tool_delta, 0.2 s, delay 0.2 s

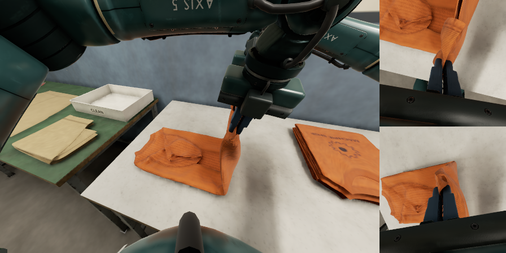R 174 177 418, -5 97 22, 94 12 -31, 4. L 104 175 222, -5 97 24, 94 13 -31, 4. Base. Head 0 38. Camera 1251, 0 61 79, 100 0 0

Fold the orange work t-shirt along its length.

R500441506497500499496 L498441507497498500496 B500500500
